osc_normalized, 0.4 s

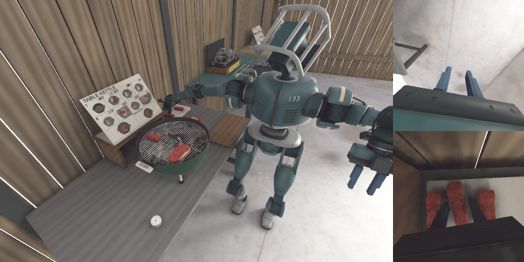R -17 -872 43, 9 -41 -91, -98 -21 -1, 45. L 391 304 381, 31 0 -95, 1 100 1, 34. Base. Camera 887 82 856, -65 -45 -61, -52 85 -7

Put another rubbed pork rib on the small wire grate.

[0.009, 0.000, -0.019, 0.000, 0.000, 0.000, 0.44, 0.000, 0.000, 0.000, 0.000, 0.000, 0.000, 0.39, 0.000, 0.000, 0.000]
